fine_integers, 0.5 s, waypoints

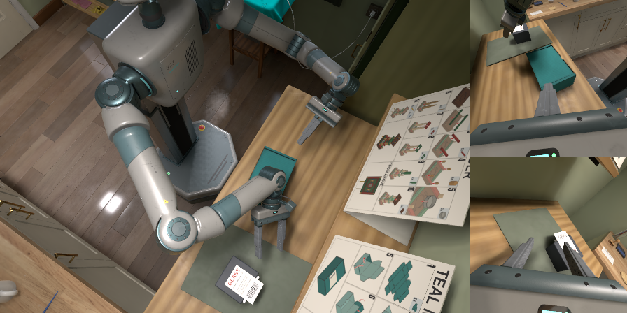R 685 -353 1050, 42 -69 -59, -60 -70 40, 78. L 594 65 1058, -16 -72 -67, -98 21 0, 0. Base. Camera 619 -446 2053, -20 30 -93, 85 52 -1
68519,-35285,105023,22678,-5963,8568,7755,59387,6470,105835,15100,-18765,6666,0,0,0,0

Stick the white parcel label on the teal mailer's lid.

71173,-40535,102455,16730,-9458,6020,7754,59389,6510,105815,15095,-18759,6668,0,15,-5,-1
